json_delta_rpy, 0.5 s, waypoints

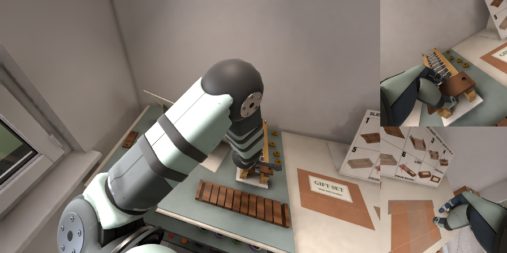R 689 -420 213, 9 -5 -100, 89 -44 10, 6, tips 13 26 105, 13 52 106, 5 37 62, -8 34 55. L 549 90 124, 18 -37 -91, -90 -44 0, 27, tips 13 -11 105, 13 -63 105, 6 -37 57, -8 -35 50. Base. Head 42 45. Camera 116 53 684, 52 48 -71, 68 -74 0

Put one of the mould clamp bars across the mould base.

{"right": {"position": {"x": -0.1, "y": 0.0, "z": 0.1}, "thumb": {"thumb_x": -0.3, "thumb_y": -0.5, "thumb_z": -0.5}, "index": {"index_x": 0.2, "index_y": 0.6, "index_z": -0.7}, "middle": {"middle_x": -0.4, "middle_y": 0.2, "middle_z": -0.6}, "ring": {"ring_x": 0.0, "ring_y": 0.0, "ring_z": -0.6}}, "left": {"position": {"x": 0.2, "y": 0.4, "z": -12.0}, "grip": 0.14, "thumb": {"thumb_x": 0.1, "thumb_y": -5.8, "thumb_z": -0.3}, "index": {"index_x": -0.3, "index_y": 5.8, "index_z": -0.7}, "middle": {"middle_x": 0.0, "middle_y": 0.0, "middle_z": 0.1}, "ring": {"ring_x": 0.0, "ring_y": 0.0, "ring_z": 0.1}}, "head": {"pan": -0.1, "tilt": 0.0}}
